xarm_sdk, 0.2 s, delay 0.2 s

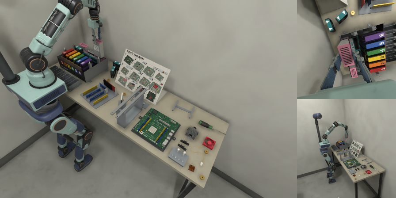R 591 118 268, 0 1 -100, -100 0 0, 39. Base. Camera -302 -895 1009, 61 31 -73, 55 -83 11
arm.set_servo_cartesian([590.6, 117.9, 268.4, 180.0, 0.3, -90.1])
arm.set_gripper_position(241)
base.move(0.0, 0.0, 0.0)

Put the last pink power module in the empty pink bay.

arm.set_servo_cartesian([589.7, 117.5, 244.7, 179.8, 0.0, -90.5])
arm.set_gripper_position(181)
base.move(0.0, -0.1, 0.0)
